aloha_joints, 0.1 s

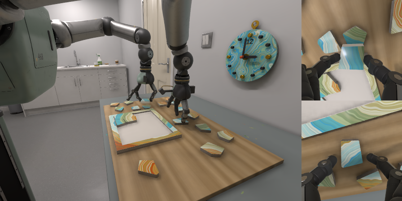R joints 105 6 -121 78 -64 21 84, 585 -33 50, 0 0 -100, 19 98 0, 54, tips 0 -37 145, 23 102 129, 0 35 147, -23 102 129. L joints 109 35 -116 108 -72 13 -43, 498 179 80, -4 -1 -100, 91 -40 -4, 41, tips 0 31 145, 23 -92 138, 0 -28 147, -23 -91 138. Torso joints 672. Base. Camera 268 -501 305, 34 89 -31, 93 -36 -2
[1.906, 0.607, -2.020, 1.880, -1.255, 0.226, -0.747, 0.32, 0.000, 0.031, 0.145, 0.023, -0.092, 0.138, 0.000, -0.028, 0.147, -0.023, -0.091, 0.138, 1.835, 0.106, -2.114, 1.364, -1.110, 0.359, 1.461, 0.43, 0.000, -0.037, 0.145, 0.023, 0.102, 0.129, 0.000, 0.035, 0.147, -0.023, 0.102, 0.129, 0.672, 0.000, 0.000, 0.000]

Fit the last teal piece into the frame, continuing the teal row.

[1.890, 0.539, -1.968, 1.994, -1.244, 0.220, -0.411, 0.21, 0.000, 0.028, 0.144, 0.023, -0.092, 0.138, 0.000, -0.023, 0.145, -0.023, -0.091, 0.138, 1.835, 0.106, -2.114, 1.365, -1.110, 0.359, 1.461, 0.43, 0.000, -0.037, 0.145, 0.023, 0.102, 0.130, 0.000, 0.035, 0.147, -0.023, 0.102, 0.130, 0.672, 0.000, 0.000, 0.000]
